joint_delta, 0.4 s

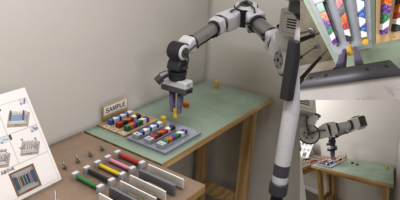R joints 25 105 -100 126 -83 74 -6, 555 231 94, 0 0 -100, 97 25 0, 21. Torso joints 627. Base. Camera -589 1162 701, 76 -54 -36, -57 -82 1

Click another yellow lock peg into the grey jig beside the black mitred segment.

R500496493501491495501497 B500500500
